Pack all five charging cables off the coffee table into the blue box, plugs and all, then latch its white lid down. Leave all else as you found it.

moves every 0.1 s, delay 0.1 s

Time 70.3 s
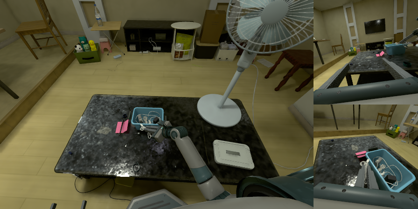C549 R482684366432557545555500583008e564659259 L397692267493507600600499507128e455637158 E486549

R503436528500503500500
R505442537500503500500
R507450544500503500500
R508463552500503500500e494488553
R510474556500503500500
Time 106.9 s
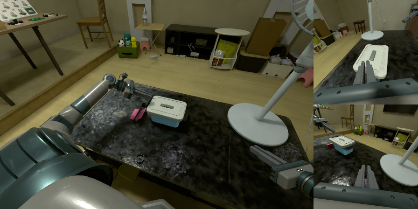C544 R601635325479549585597502523009e587654208 L488641414587548513514501401000e391618328 E535544

R461517558502487501491 L461530511500479495500
R461517558502488501500 L465529510500481496500
R461517558502488501500 L472523507500485497500
R462517558502488500500 L482514505
R462517557502488500500 L491507502501495499500
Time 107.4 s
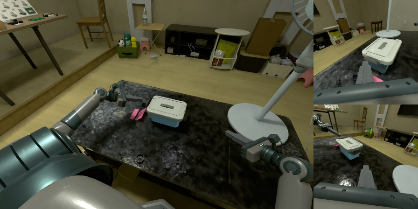C544 R585642349463546581591502541000e584651227 L474652418583542536539500408000e387624314 E535544

R462517557503488501500
R461517557502488501500 L500500499500499500500
R462517557502488501500
R463516556502489500500
R468514549502490500500
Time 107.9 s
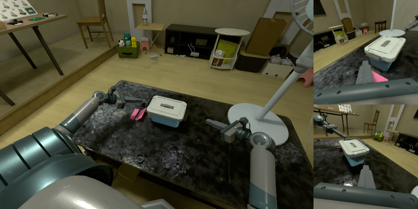C544 R569650373448544574582501557000e580644248 L473654419582542538542500409000e387625313 E535544

R474511539502492500500
R484507524
hold
R499501503
L500498499
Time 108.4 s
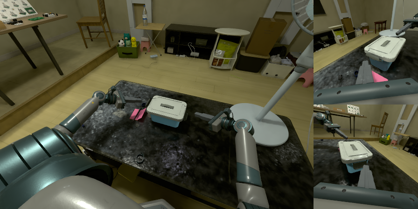C544 R561654386442542570577500564000e578638258 L473654418582542538542500409000e387625313 E535544

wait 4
R501499499
hold
hold
R499510499
R497522499
R495534500
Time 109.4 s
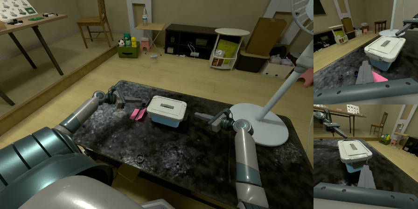C544 R561657386442542570577500564000e578639258 L473654418582542538542500409000e387625313 E535544

R494539501
R490537502500499500500
R485533504
R480523506
R476513508
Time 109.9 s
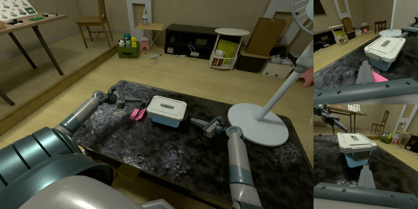C544 R556671388441542569576500565000e573639259 L473654418582542538542500409000e387625313 E535544

R474504508
R476499507 L501500499
R486494504 L505507497
R497489500 L509515495
R507486497 L512521493
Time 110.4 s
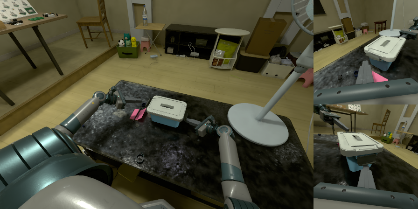C544 R548671391442542569576500564000e569639261 L474656418583542538542499409000e388626313 E535544

R511485495 L514521493
R510483495 L514515493501500501500
R508481496 L515509493
R504479498 L515501493
R501480499 L514496494
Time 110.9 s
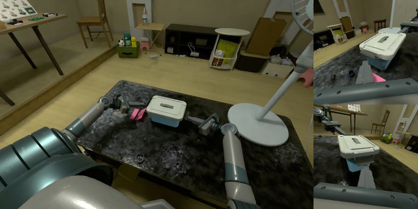C544 R552665389442543569577500564000e571639260 L479662415582542538542500409000e391629311 E535544

R498481501 L512492495
R496484501 L509488496
R494485501e501498502 L507487497
R492488502e500498503 L507488497
R492492502 L507491497
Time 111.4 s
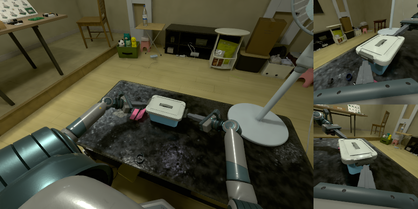C544 R551658390442542569577500564000e572639260 L483659414582543538542500409000e390628312 E535544

R492497502 L508495496
R492502502 L508499496
R493504502 L508500496
R494505501
L507502497
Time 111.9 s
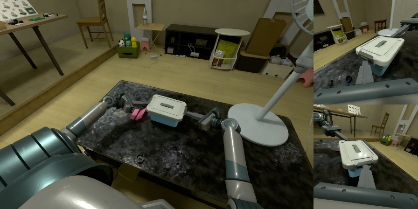C544 R549656391441541570577500564000e571638261 L485657414582542539543501410000e390628312 E535544

R496507500
L506502497
hold
hold
R505508497 L496502500
